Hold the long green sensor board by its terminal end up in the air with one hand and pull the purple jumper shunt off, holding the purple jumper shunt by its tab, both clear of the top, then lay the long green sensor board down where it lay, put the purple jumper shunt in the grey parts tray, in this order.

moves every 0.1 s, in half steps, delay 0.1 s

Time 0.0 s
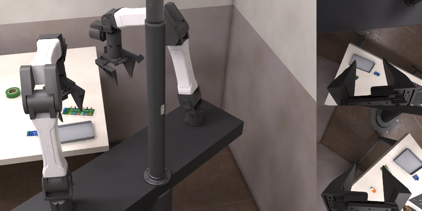C537 R462717593500600500429500430075 L424705523501600500429501430075

hold
R497500499502498504500 L493506514503504501500
R492500497503492507500 L484516536506512504500
R486502498506486513500 L474526567511522506500
R479504499508482516500 L464534594519530507500
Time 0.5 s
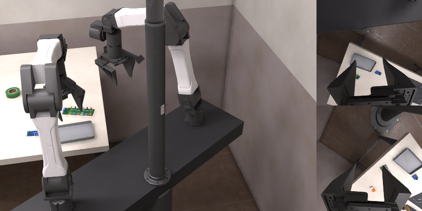C537 R461717593498600501431499428075 L422707526499600502426501433075

R475506498509480520500 L458540612521534508500
R473506499509478520500 L456542620523536507500
R472506497510478522500 L457544621523538507500
R471506498510478522500 L458546619524538509500
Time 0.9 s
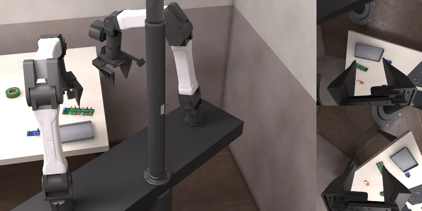C537 R457718593486599506440496420075 L416714545497599515414505450075

R471506498510478522500 L457546617524538509500
R471506500509476520500 L458546619524538509500
R473506499509476520500 L456546620524538509500
R473506499510478522500 L458544619524538509500
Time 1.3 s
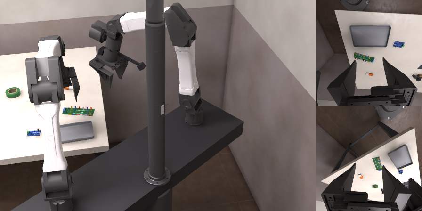C537 R451719593473596508452494413075 L408721565497595530404506472075

R473506499510478522500 L459544616521538508500
R473506499510478522485 L461544615521538508486
R473506499510478522500 L463546605521536508500
R473506499510478522480 L468548588520532506485
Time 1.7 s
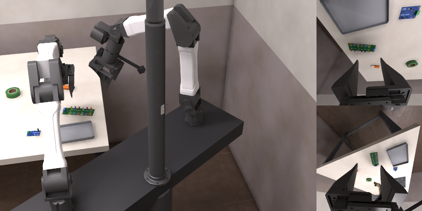C537 R447721593460591510464494407060 L402728585501590543400503495061

R473506499510476522500 L474554563513524505500
R472504497510476522485 L482560546508514503486
R472504497509476520500 L489558529
R474504497509478520485 L495548513500502500486
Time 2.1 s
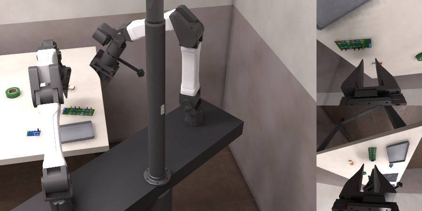C537 R442722593448585508477496403030 L398737596504587549400500508033

R476506496509480520500 L496530506
R480504496508482518500 L496518502
R486504498506486513500
R488502499504490509500
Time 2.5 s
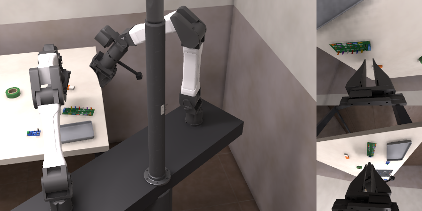C537 R439723593439579506487498401014 L397741597504587550400500508019

hold
R496498497502496504500
hold
hold
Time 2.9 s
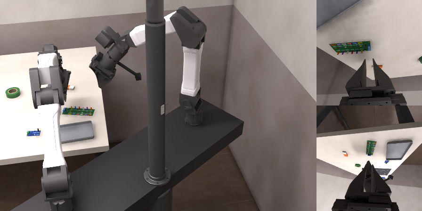C537 R437723592436577505492500400014 L397741597504587550400500508019

L498520501501500502500
L500530504503498505500
L496544502
L498548501
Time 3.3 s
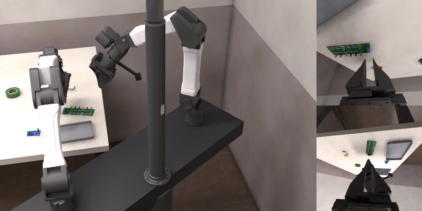C537 R437723592436577505492500400014 L398744597503586550400499508019

L502542504
L502534504
L503530501
L504528498
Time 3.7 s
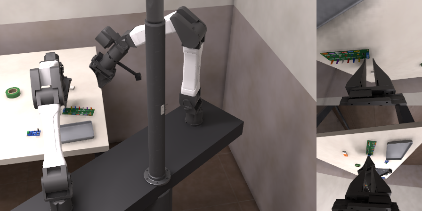C537 R437723592436577505492500400014 L397750598502586552400497507019

L503526496
L505522496
hold
hold
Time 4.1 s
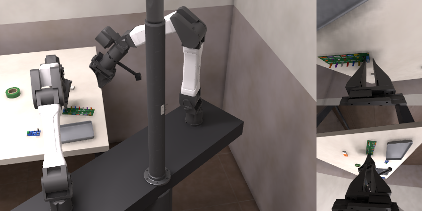C537 R437723592436577505492500400014 L397753598502586552400497507019

hold
L504510498498500501481
hold
hold
hold
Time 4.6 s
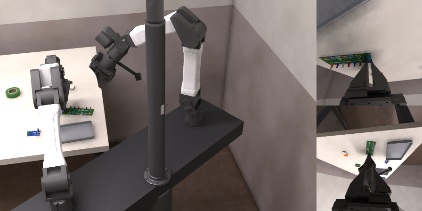C537 R437723592436577505492500400014 L397753598501586551400497508007

R497500499 L502506499
R483506501500500500500 L503490501500500500500
R465514505497502499500 L504466503
R436520505495504498500 L505436497
R418524505493504499500 L510412493503500501500
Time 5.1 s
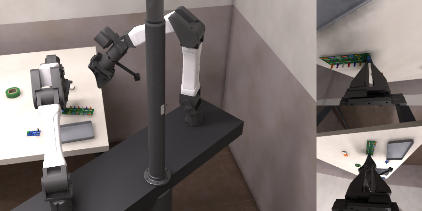C537 R436724593436577505492500400014 L397752598502586551400497508007

R428526503 L515410489
R453526502 L517422490504500500500
R478526499499500498500 L514442491
R491522500 L509464491
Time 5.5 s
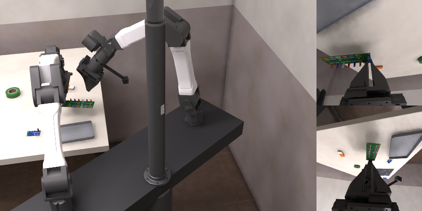C537 R424728593437577504490496401014 L399740595502586551400497508007

R496514500 L506480493
hold
hold
hold
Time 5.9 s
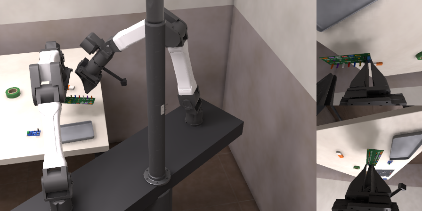C537 R423731593437578504490496401014 L400736594502586551400498508007

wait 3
R498518501499500498500
R497528504499498498500
R496532502
R498530501499496498500
R499522503
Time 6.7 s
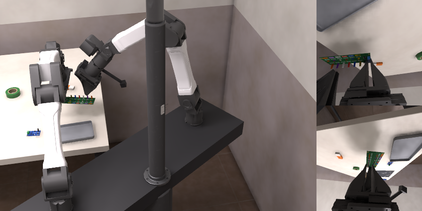C537 R422733594437578503490496401014 L400736594502586551400498508007

R499516503
hold
hold
hold
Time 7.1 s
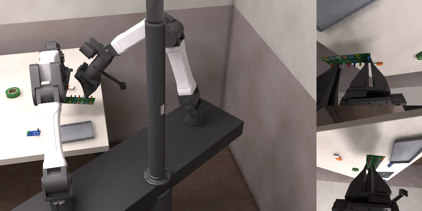C537 R422736594437578502491496400014 L400736594502586551400498508007

R501504502500500500486
R500502500
R501502502
hold
hold
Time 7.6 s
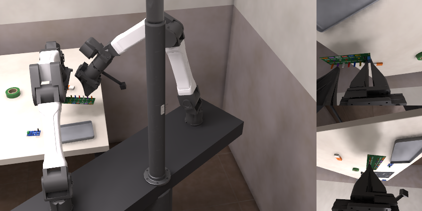C537 R422736594437578503491497400000 L400736594502586551400498508007

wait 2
R500494500
R500486500501500502500
R498480501
R499476503
R496470502
R495464504
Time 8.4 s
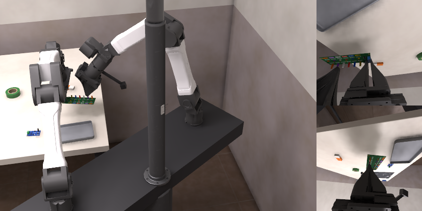C537 R422735594438578503491497400000 L401736594503586551400499508007

R491458500
R489454501
R486450504
R485450505
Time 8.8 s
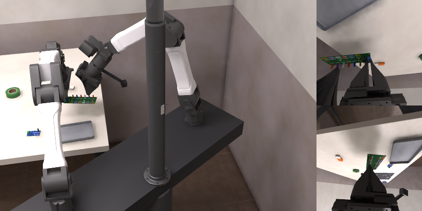C537 R423734594440580503491496400000 L402736594505586551400500509007

R486460502
R492480497500498504500
hold
hold
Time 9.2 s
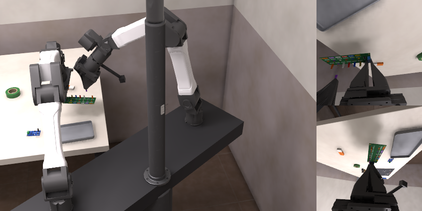C537 R421727594437577503491497400000 L401736594503586551400499508007

R504498485 L493506503
R508502465501500502500 L487524506499500503500
R504512437 L488544512499502503500
R494524412 L485564516499504503500
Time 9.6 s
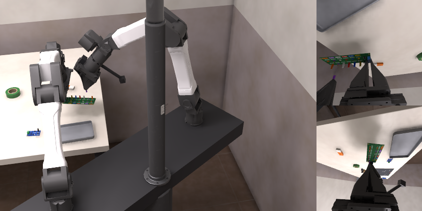C537 R422728592436577503491497400000 L400737594502586551400498508007

R485536397500500500500 L485574516
R483544393499500498500 L487574515
R483552398 L493558508
R483562406 L497540504
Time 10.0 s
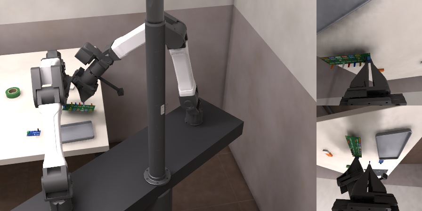C537 R420733576436577503492497400000 L398749597502586550400497509007

R489566430 L498524501
R496562453
R499548474 L497510499
R501534488 L496510497500500500511
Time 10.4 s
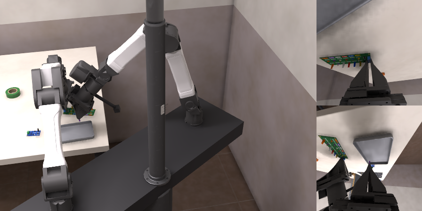C537 R418743563437577503492497400000 L398753598502586551400497509007

R501522497 L498512496
hold
hold
hold
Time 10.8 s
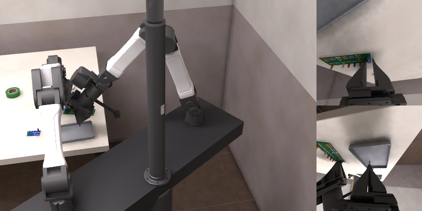C537 R417746562437577503492497400000 L398753598502586552401497509018

R502506499
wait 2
R502512499 L496484497
R502520499 L494458501500500500500
R503532501 L486432502
R503538501 L473412504
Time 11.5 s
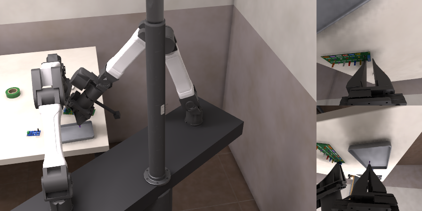C537 R417748562437577503492497400000 L398750597502586551400497509018

R501534497 L461408507
R501524497 L457414507503500501500
L463436506
R500508500502502499514 L474464501
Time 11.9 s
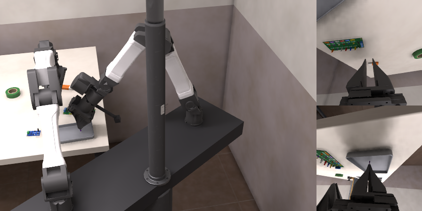C537 R417752562437577503492497400000 L392737598502586552400496509018

L488490497
hold
hold
L496504497
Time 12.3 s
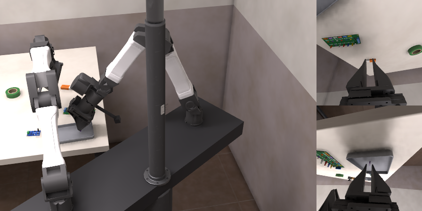C537 R417753562437578504491498400014 L389732599502586551401496509018

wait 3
R500482500498500501500
R500458500499500503500
R509422496
R518396500501502502516
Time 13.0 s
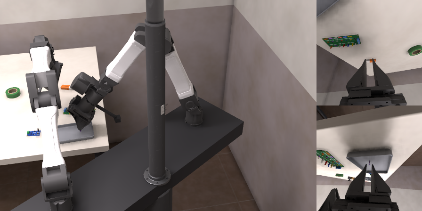C537 R418752562437578503491497400014 L389732599502586552401496509018

R528396498
R533414496501500502515
R531440495500500500500
R521456497
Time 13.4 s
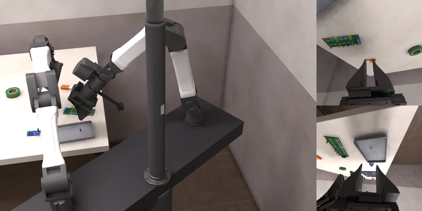C537 R422735562437577504491498400040 L389732599502586552401496509018

hold
R504484498
R499490498
hold
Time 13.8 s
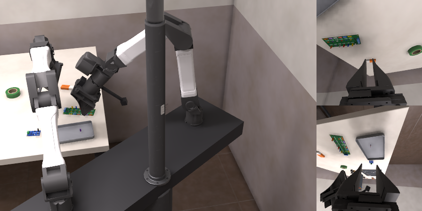C537 R425731561437578504491497400040 L389732599502586552401496509018

hold
hold
hold
hold
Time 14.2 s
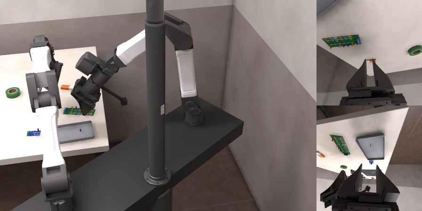C537 R425731561437578504491497400040 L389732599502586552401496509018

hold
hold
hold
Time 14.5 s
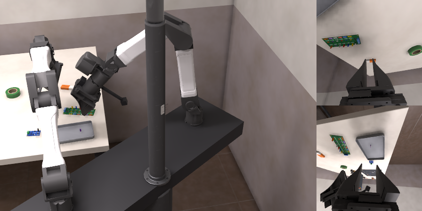C537 R425731561437578504491497400040 L389732599502586552401496509018

hold
hold
hold
hold
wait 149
done
